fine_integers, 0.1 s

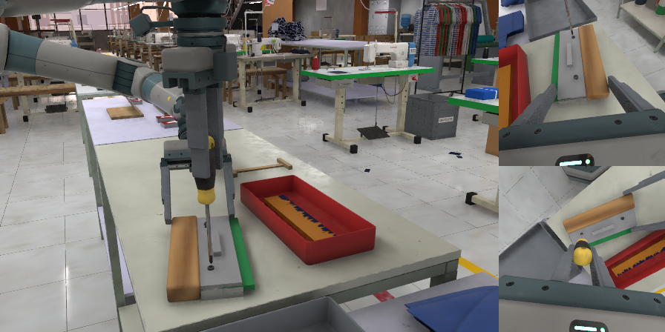R 523 -381 195, 0 0 -100, 66 75 0, 31. L 545 -199 36, -15 -75 -64, -98 20 0, 111. Base. Camera 384 -969 389, 31 90 -31, 94 -33 -2
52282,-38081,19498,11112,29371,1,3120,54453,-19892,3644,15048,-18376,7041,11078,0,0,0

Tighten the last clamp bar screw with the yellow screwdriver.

52505,-37199,20145,3798,31183,21,0,54486,-19874,3650,15088,-18352,7049,10681,-1,-6,0
